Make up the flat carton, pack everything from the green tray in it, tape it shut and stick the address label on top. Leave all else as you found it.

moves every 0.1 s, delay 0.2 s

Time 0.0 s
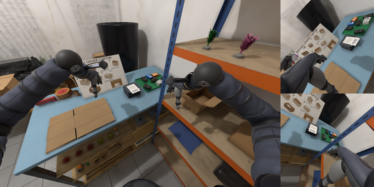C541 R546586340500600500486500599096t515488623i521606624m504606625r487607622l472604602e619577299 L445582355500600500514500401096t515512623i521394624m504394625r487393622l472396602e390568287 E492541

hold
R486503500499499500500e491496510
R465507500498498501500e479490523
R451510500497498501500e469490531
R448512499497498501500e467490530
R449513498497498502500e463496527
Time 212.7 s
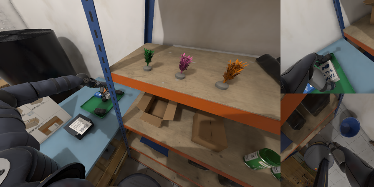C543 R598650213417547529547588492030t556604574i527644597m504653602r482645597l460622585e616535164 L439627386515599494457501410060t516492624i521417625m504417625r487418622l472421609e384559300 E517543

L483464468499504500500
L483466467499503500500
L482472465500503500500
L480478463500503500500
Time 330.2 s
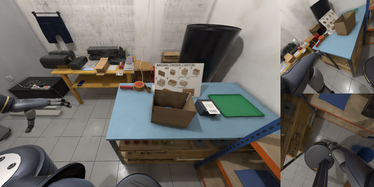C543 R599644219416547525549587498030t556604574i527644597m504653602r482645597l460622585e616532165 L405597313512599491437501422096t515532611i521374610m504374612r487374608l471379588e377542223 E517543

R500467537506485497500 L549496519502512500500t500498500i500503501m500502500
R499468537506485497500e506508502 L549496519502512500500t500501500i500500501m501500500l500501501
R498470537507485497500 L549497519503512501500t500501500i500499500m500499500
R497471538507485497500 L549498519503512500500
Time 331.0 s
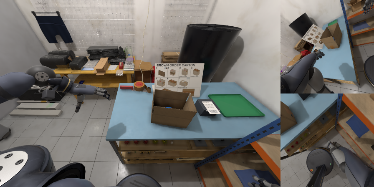C543 R598618248417555497551579533030t556604574i527644597m504653602r482645597l460622585e622535171 L446595330507600493414502449096t515531612i521376612m504375613r487375609l471380589e371549265 E517543

R494478537506484497500 L549500516502512501500
R493479538507484497500 L549500516502511501500
R492480538507484496500 L548502516503510500500e533516548
R490482537506484496500 L548502514503510500500
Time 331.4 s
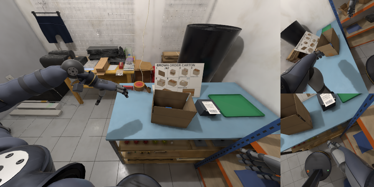C543 R596607264422561482545572553030t556604574i527644597m504653602r482645597l460622585e632545183 L467595337504600495406502466096t515531612i521376612m504375613r487375609l471380589e379561292 E517543

R489483536507483496500 L547502513502510500500
R489485535507483497500 L546503513502510500500
R489487535506484497500 L545504513502510501500
R488489535507484496500e502516551 L545504512502509500500
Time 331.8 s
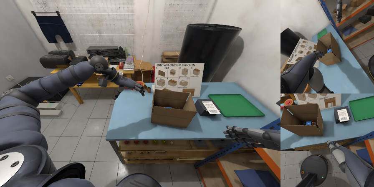C543 R592597283434568469531563571030t556604574i527644597m504653602r482645597l460622585e640557203 L491595345503600498401502483096t515531612i521376612m504375613r487375609l471380589e396567313 E517543

R487491534507484496500e499510548 L544504511502509500500
R486492533506484496500 L543505510502508500500
R485493533507483496500 L543505509502508500500
R485494533507483496500 L542506509502508500500
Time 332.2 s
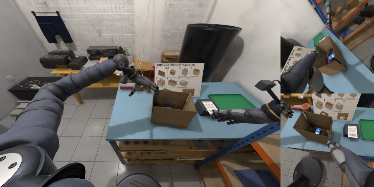C543 R588593296446575462517555582030t556604574i527644597m504653602r482645597l460622585e641565225 L509597350501600499400501496096t515531612i521376612m504375613r487375609l471380589e415570326 E517543

R485496532507484496500 L542506509502508500500e541499511
R484497531507484496500 L541507508502507500500e541497509
R483499530507484496500 L540507507502507500500
R487500522505488497500 L529505505502505500500
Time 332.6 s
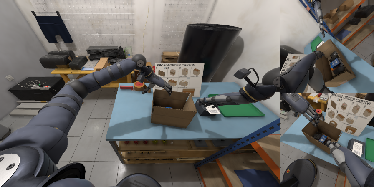C543 R582591311461581457498546589030t556604574i527644597m504653602r482645597l460622585e637568245 L528600355501600502400500509096t515531612i521376612m504375613r487375609l471380589e435571333 E517543

R495500510 L513502502
hold
R499499498
hold
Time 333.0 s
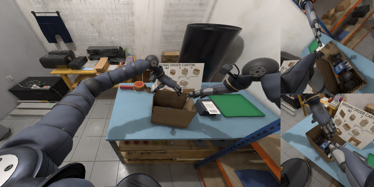C543 R576591322474586457481539590030t556604574i527644597m504653602r482645597l460622585e632569256 L543602357500600504402499518096t515531612i521376612m504375613r487375609l471380589e448571334 E517543

hold
hold
R501501500
hold
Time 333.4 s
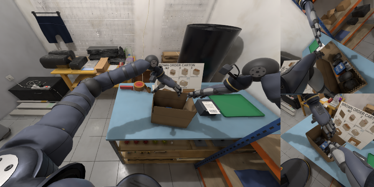C543 R577590322474587457482539590030t556604574i527644597m504653602r482645597l460622585e633569257 L543602357500600504402500518096t515531612i521376612m504375613r487375609l471380589e448571334 E517543

hold
L500500501
hold
R499502499 L501502500
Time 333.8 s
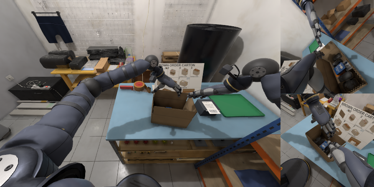C543 R577591322474587457482539590030t556604574i527644597m504653602r482645597l460622585e633569256 L543602357500600504402500518096t515531612i521376612m504375613r487375609l471380589e448571335 E517543

R499511496500499500500 L505510499
R499522492 L509521500500499500500
R499532487500498500500 L514531503500498500500
R499536483 L517534507500498500500
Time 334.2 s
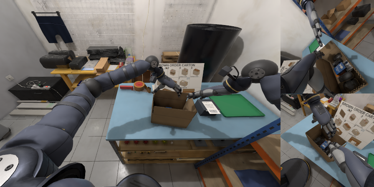C543 R577592322474587457482539590030t556604574i527644597m504653602r482645597l460622585e633570256 L543603358501600504402500518096t515531612i521376612m504375613r487375609l471380589e449572334 E517543

R498529478500499500500 L513528514
R496519475 L508526522t498497502
R496513476 L504528530
R497507482 L501526533t493494505
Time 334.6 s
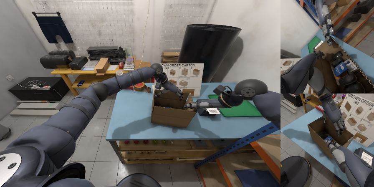C543 R576606314475587457479539590030t556604574i527644597m504653602r482645597l460622585e636575248 L550614361498600504401497515096t521535609i521376612m504375613r487375609l471380589e456576335 E517543

R501494499 L494512521t484492506
R506479516 L488496505t483492506l500499500e477503502
R508468528i500496505 L484480494t488494504i500503501m500502500
R510465530i500497504 L480468486t497492505i500505503m500503501
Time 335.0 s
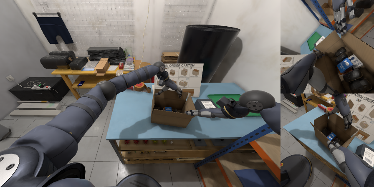C543 R575608306475587458480538590032t556604574i527647592m504654601r482645597l460622585e637575242 L551615370493600505401493513096t527536607i521376612m504375613r490374608l471380589e463574335 E517543

R515471525i500499501 L472468486t501493504i500505503m500503501
R521482519 L464478491t501501500i500498499m500498500
R526494517i500501499e499494505 L457490499t500504498
R528501516e500495502 L450498505m500498499
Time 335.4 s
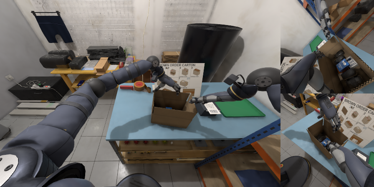C543 R580594317475586456479539590029t556604574i527643598m504654602r482645597l460622585e635571250 L543605364499600505401499515096t515527614i521380614m504378614r487375609l471379589e450571334 E517543

R529503514 L447501506
R528504512 L448500505
R528507512 L450502504e461500487
R527513512 L454506505e464499486
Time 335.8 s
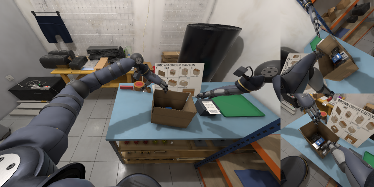C543 R592593324475586456479539590030t556604574i527644597m504654602r482645597l460622585e635569252 L522602365501600504401500515096t515531612i521377612m504375613r487375609l471379589e431572331 E517543

R522523512 L463514505
R511529511 L476522504
R491522510 L495526501
R474512508 L510526499
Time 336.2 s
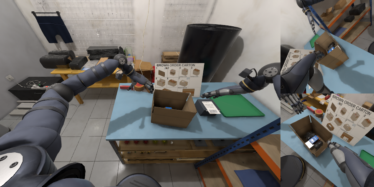C543 R603597329475586457479539590030t556604574i527644597m504654602r482645597l460622585e634570254 L504604367501600504401500515096t515531612i521377612m504375613r487375609l471379589e416573326 E517543

R467504506 L521519497
R467502505 L527511495
R469503504 L529507495
R472506504e494503509 L528508495
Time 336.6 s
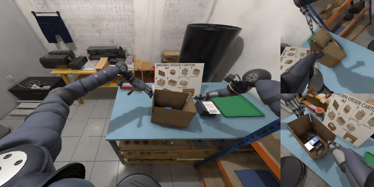C543 R597606333475586456479539590030t556604574i527644597m504654602r482645597l460622585e631574257 L503615367500600504401500515096t515531612i521377612m504375613r487375609l471379589e418577325 E517543

R478513504e495505506 L524513496
R482519503m504500500e495508505 L520518497i500497498m501497499
R488523501m505500500e496510502 L515520497i500496498
R494523501i499500500m505499501e497509500 L510519498m501495499
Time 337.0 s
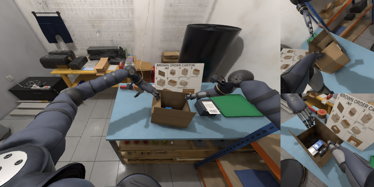C543 R583608335475587457480538590030t556604574i527644597m501654602r482645597l460622585e629576261 L516620365501600504401500515096t515531612i521379613m504378614r487375609l471379589e426580328 E517543

R498515500m503498502 L506512499i500500501
R500507500 Li500501500m500496499
Rm498497504 Li500501500m500497499
hold
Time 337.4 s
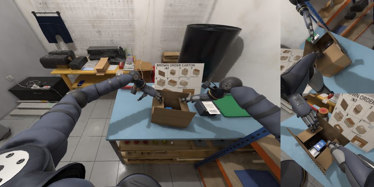C543 R580616336475587458480538590031t556604574i527644597m508655599r482645597l460622585e628579261 L520626364501600504401501515096t515531612i521375612m504375613r487375609l471379589e430583328 E517543

R501504499m497497504 L501501500
R503509499m496496505 L506502499m500499500
R505513499 L514501497
R507512498m495495505 L522491494m500500501
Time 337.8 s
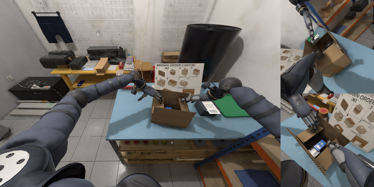C543 R580616336475587458479537590031t556604574i527644597m508655600r482645597l460622585e628579261 L521626364501600504401500515096t515531612i521376612m504374612r487375609l471379589e430583328 E517543

R508508498498500500500m494496505 L529482491
R508504498m494495505 L533482490m500502501e523489508
R507503498m493495505 L534486491
R506503499m493495505 L534492492
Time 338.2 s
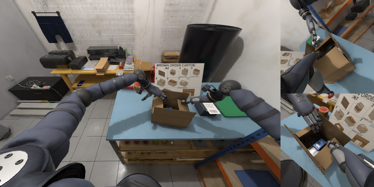C543 R581619335475587458479537590030t556604574i527644597m508654600r482645597l460622585e628580260 L528624362501600504401500515096t515531612i521376612m504373613r487375609l471379589e436582330 E517543

R506503499 L532498492
R506503498m494495505 L529501495
R507503498m494496505 L526502497
R508502498 L522502498
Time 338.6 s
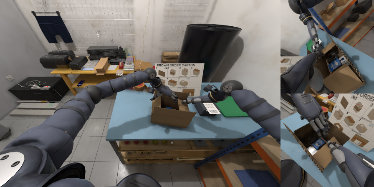C543 R583619335475587459478537590030t556604574i527644597m505653602r482645597l460622585e629580259 L544619358500600504401499515096t515531612i521376612m504375613r487375609l471379589e448579333 E517543

R510500498m495496504 L518503499
R511496497m495497503 L514506501
R512491496m497497503 L511508503
R514484495m501500500 L507512505t500499501
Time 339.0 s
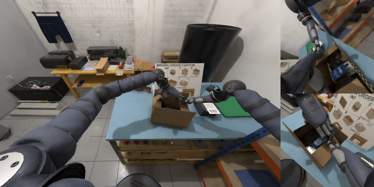C543 R586619335475588459479537591030t556604574i527644597m502653603r482645597l460622585e629580258 L554620357500600504401500515096t515531611i521376612m504375613r487375609l471379589e457580333 E517543

R515477494m504503497 L504515506
R513472494m504503496 L502517506t499498501
R510469493 L501518506t498498501i500501501m499502500
R508468490m502501499 L500518506
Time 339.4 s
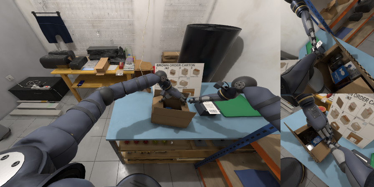C543 R591612332475587457479538590029t556604574i527644597m501651604r482645597l460622585e631577257 L557624358501600504401500515096t517532611i521375611m504374613r487375609l471379589e462581332 E517543

R503470485 L499516505t497497502
R493478474 L498513504
R483485464e511492476 Li499501501m499503502
R475492461e510494475 L498507504t496497502
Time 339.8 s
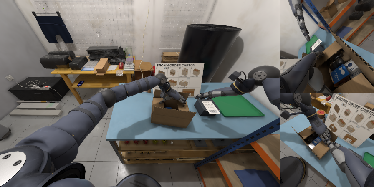C543 R594598327475587457479538590030t556604574i527644597m504654602r482645597l460622585e634571254 L559629360501600504401501515096t517532611i522376612m505374612r487375609l471379589e464584331 E517543

R469496462e507498479 Lm498503503
R464501465e504499486 L498506503500499501500
R463504470 Lt495498501
R465509478 Lm497504502
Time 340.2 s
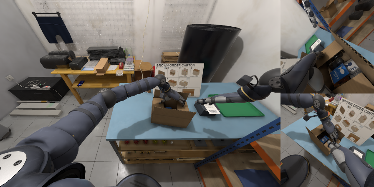C543 R586594313475587457479538590030t556604574i527644597m505653602r482645597l460622585e638569244 L558630360501600504401501516096t517531612i521376612m505374612r487375609l471379589e464584331 E517543

R468513486 Li500500499
R473518496
R477521504 Lt496497501
R483519506
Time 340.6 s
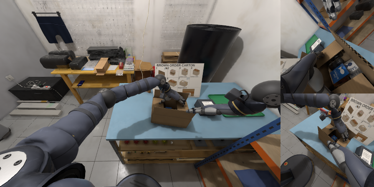C543 R568597299475587457479538590030t556604574i527644597m505653602r482645597l460622585e638571243 L558630360501600504401501515096t515531612i521376612m505374613r487375609l471379589e463584331 E517543

R489514504
R494507502 Lt498498502m497505503
hold
Lt499499501
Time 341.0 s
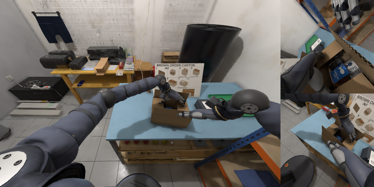C543 R560604300475587457479539590030t556604574i527644597m505653602r482645597l460622585e636575247 L558630360502600504401501515096t513531611i521376612m505374613r487375609l471379589e463584331 E517543

R501500502
hold
Lt499498501
R500500502
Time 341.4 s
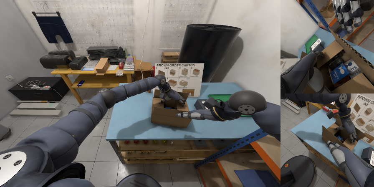C543 R560605300475587457479539590030t556604574i527644597m505653602r482645597l460622585e636575248 L558630360502600504401501515096t514531611i521376612m504375613r487375609l471379589e463584331 E517543

R501501508 Lt499498501m498505502
R503501515
R504502524
R504503529 Lt500498501m498505502
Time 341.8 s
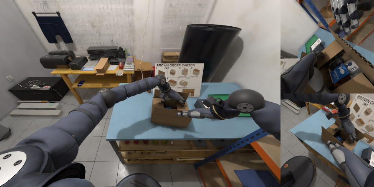C543 R560605303475587457479539590030t556604574i527644597m505653602r482645597l460622585e635575249 L558630360501600504401501515096t514531611i521376612m504375613r487375609l471379589e463584331 E517543

R504506527
R504510523m499502498 Lt500499501
R503516518 Lt501499501
R502520514m498502497 Lm501505502
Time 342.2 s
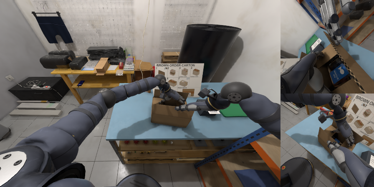C543 R562606312475587457479539590029t556604574i527644597m506651605r483643600l460622585e632577255 L558630360501600504401501515096t513531611i521376612m502375613r487375609l471379589e463584331 E517543

R502522511m497501498r499502498 Lm502505502
R502524509m497502497r499502498 Lt502499500
R501525507m497502498 Lt502499501m503505503
R501524505m497501499 Lt502499501
